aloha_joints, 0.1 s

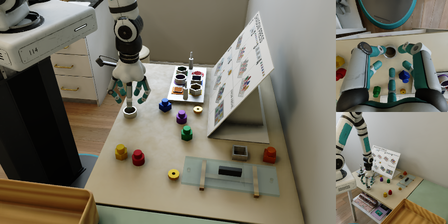R joints -25 31 139 6 15 -33, 328 134 851, -10 -1 -100, 61 79 -7, 56, tips 0 -35 146, 35 -11 147, 21 29 147, -21 29 147, -34 -11 147. Torso joints 745. Base. Camera 834 -488 1418, -39 68 -62, 87 49 -1
[-0.439, 0.542, 2.432, 0.112, 0.260, -0.584, 0.35, 0.000, -0.035, 0.146, 0.035, -0.011, 0.147, 0.021, 0.029, 0.147, -0.021, 0.029, 0.147, -0.034, -0.011, 0.147, 0.745, 0.000, 0.000, 0.000]

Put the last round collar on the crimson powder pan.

[-0.424, 0.557, 2.439, 0.095, 0.234, -0.601, 0.35, 0.000, -0.035, 0.146, 0.035, -0.012, 0.147, 0.021, 0.030, 0.147, -0.021, 0.029, 0.147, -0.034, -0.011, 0.147, 0.745, 0.000, 0.000, 0.000]
